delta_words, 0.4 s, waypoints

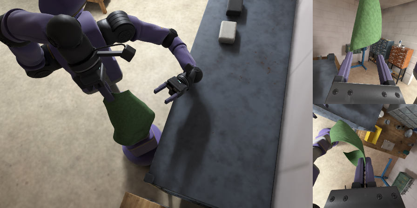R -167 452 240, 23 92 -31, 18 -35 -92, 2. L -50 669 345, -71 -31 -63, -67 0 75, 47. Camera 2189, -10 90 42, 99 11 0

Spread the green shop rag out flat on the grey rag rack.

R left 9 down 12 near 8 cw 16 close 2 L left 9 down 2 near 12 tipaway 3 ccw 4 tipright 3
